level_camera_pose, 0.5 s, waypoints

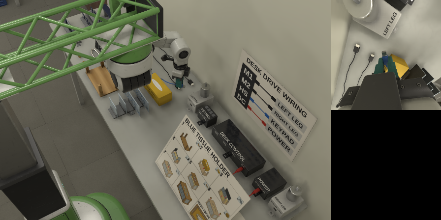R 74 1250 1148, 1 100 0, -35 0 -94, 14. Base. Camera 1370, 0 79 62, 100 0 0
R519812537501600500465500406014 B500500500

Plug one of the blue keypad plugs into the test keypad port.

R523824504501600500525500403000
